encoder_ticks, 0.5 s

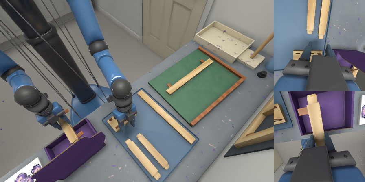R joints -10 -13 129 -2 -102 9, 387 -172 127, 24 0 -97, 0 -100 0, 35. L joints -14 18 89 9 -85 16, 599 53 117, 33 -24 -91, -2 -97 24, 48. Torso joints 734. Base. Camera 788 -16 776, -40 30 -86, 65 76 -4
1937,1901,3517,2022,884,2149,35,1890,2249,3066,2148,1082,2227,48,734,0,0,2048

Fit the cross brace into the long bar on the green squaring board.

1936,1900,3518,2022,885,2151,25,1883,2412,2728,1972,1303,2246,48,734,0,0,2048
